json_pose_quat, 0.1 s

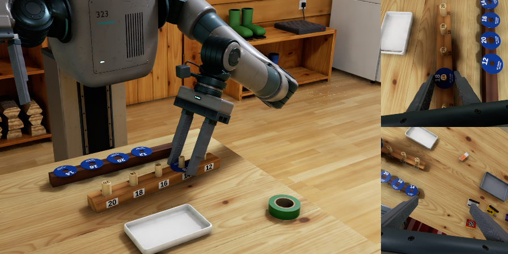R 398 -452 204, 43 -6 -90, 19 -97 15, 128. L 559 -116 28, 5 -44 -90, -99 -11 0, 49. Camera 1314 -697 534, -72 57 -40, 62 78 1
{"right": {"position": [0.398, -0.452, 0.204], "rotation": [0.055, 0.969, 0.110, 0.215], "gripper": 0.128}, "left": {"position": [0.559, -0.116, 0.028], "rotation": [0.152, 0.724, -0.651, 0.169], "gripper": 0.049}}

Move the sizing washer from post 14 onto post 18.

{"right": {"rotation": [0.055, 0.969, 0.110, 0.216]}, "left": {"position": [0.559, -0.116, 0.037], "gripper": 0.039}}
